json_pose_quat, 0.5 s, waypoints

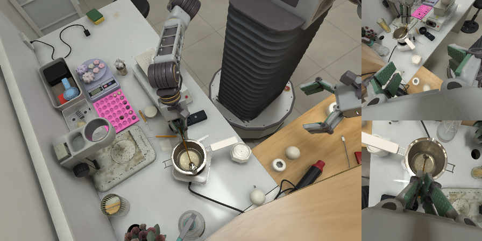R 711 126 924, 17 39 -90, 91 -41 0, 6. L 437 369 1051, 45 -58 -68, -77 -63 4, 112. Camera 872 390 1659, -24 -37 -90, -73 68 -9
{"right": {"position": [0.711, 0.126, 0.924], "rotation": [0.121, -0.818, -0.532, -0.184], "gripper": 0.006}, "left": {"position": [0.437, 0.369, 1.051], "rotation": [0.187, 0.831, -0.384, 0.356], "gripper": 0.112}}

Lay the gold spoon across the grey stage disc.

{"right": {"position": [0.707, 0.120, 1.004], "rotation": [0.116, -0.843, -0.488, -0.193], "gripper": 0.000}, "left": {"position": [0.437, 0.370, 1.051], "rotation": [0.186, 0.831, -0.385, 0.357]}}
